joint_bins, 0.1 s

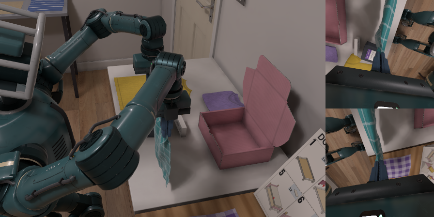R joints 136 26 -112 92 -50 92 -31, 424 -104 260, -1 -2 -100, 100 -1 -1, 2. L joints 122 27 -90 89 120 -104 -24, 423 94 272, -1 -1 -100, -100 1 1, 2. Torso joints 252. Base. Camera 249 -710 830, 20 76 -61, 97 -23 3

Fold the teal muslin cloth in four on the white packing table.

129 129 128 131 128 128 130 0 128 129 129 131 129 128 130 0 128 128 128 128
